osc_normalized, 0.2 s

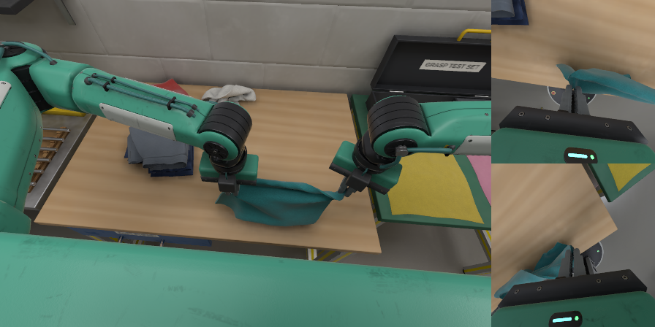R 377 -200 965, -1 0 -100, -46 -89 1, 4. L 363 58 947, 0 0 -100, -1 -100 0, 7. Base. Head 5 57. Camera 124 5 1437, 54 5 -84, 9 -100 0

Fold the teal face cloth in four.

[0.186, 0.015, -0.101, 0.001, -0.004, 0.033, 1.00, 0.116, 0.000, -0.121, 0.000, 0.000, 0.000, 0.88, 0.000, 0.000, 0.000, 0.000, 0.000]
